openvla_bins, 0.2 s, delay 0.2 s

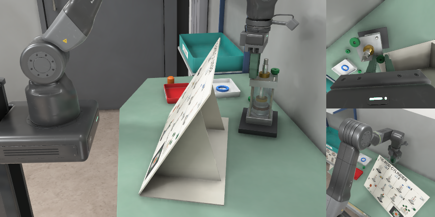R 259 -104 1006, 2 90 43, -38 40 -83, 23. Base. Camera 531, -2 -90 -44

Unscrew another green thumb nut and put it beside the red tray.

128 128 128 128 128 128 0 128 128 128
